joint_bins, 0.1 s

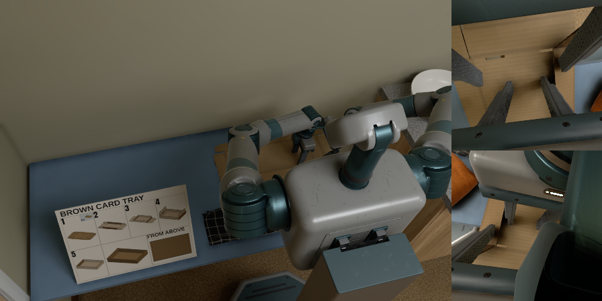R joints 69 47 -115 92 -73 25 -67, 550 -203 42, 8 55 -83, 99 1 10, 128. L joints 57 -10 -94 57 61 -75 -18, 548 -163 15, 0 0 -100, -100 -1 0, 56. Torso joints 889. Base. Camera -386 438 1550, 55 -17 -82, -24 -97 4

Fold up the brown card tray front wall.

131 130 126 132 125 128 132 255 128 128 128 128 128 128 128 112 128 128 128 128
